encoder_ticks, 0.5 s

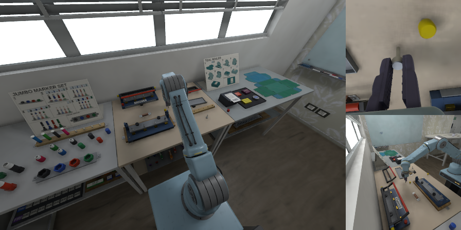R joints 3 56 -10 70 -8 65 -32, 697 -94 45, 0 0 -100, 0 100 0, 14. Torso joints 530. Head -23 46. Camera 14 153 669, 64 -28 -72, -40 -92 0
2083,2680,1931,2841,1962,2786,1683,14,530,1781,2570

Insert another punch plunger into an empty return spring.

2033,2579,1901,2926,1963,2811,1688,11,531,1782,2570
